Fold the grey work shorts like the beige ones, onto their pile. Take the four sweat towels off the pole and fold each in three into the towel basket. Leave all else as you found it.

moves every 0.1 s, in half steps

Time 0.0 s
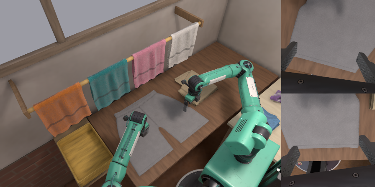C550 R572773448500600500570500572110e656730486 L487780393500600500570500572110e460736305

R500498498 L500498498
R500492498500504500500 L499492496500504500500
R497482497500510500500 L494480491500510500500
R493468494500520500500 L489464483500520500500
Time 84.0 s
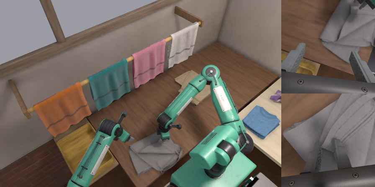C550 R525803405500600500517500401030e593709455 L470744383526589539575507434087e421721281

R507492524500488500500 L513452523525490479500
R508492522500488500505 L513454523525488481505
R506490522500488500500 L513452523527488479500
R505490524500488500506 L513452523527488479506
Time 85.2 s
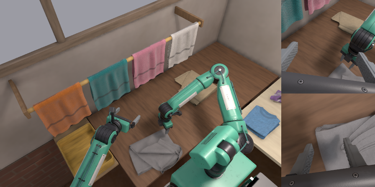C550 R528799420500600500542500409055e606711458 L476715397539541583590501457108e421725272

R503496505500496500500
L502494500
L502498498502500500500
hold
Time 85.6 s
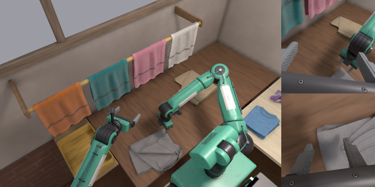C550 R528799420500600500543499410055e607711458 L476714398539538584591500458108e421726272

L504498499
L504500499
R500498500 L504508499495504505500
R498498500498500502500 L505522497490506508493
R496500499 L505538495485510513500
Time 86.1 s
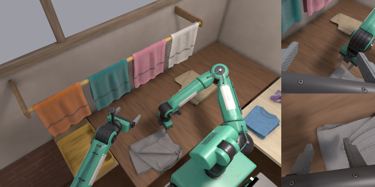C550 R528799420500600499543499410055e606711458 L476716398540541582590501456101e421726273

R496500499496500501500 L506550493482514517493
R497500497496500499500 L506558493479516520500
R497500497496500499500 L506562493477518520494e497494524
R495500497496500501500 L508562493477518520500
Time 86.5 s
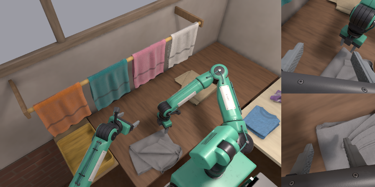C550 R527799420500600496543496410055e606712459 L477729396542558570584505445088e420726277

R496500499496500501500 L506562493477516520494
R496500499496500499500 L506566493477516520500
R496500499496500499500 L504566493477516520494
R497500497494500501500 L504566493479516520500
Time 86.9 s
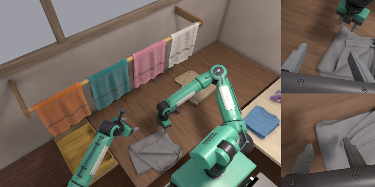C550 R525799419501600493543493410055e605714459 L477743395540574554575507434076e420726284

R498500498 L503568495479516520494e499494535
R500502498496500499500 L503572495477516520500e500492539
R500502498496500499500 L501570494479514520493e501496543
R498502498496500501500 L501570494480516518500e501500545
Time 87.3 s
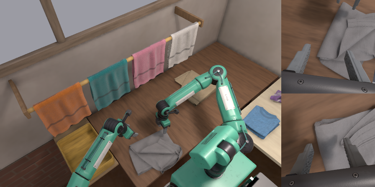C550 R525800419501599490543490410055e605715460 L478758394534586537566506425063e420725291

R498502498496500501500 L501572494478516518494
R500502498496500499500 L501572496477516520500
R502502498496500499500 L501576496479516520500
R502502498 L502576498478516518500e506504559
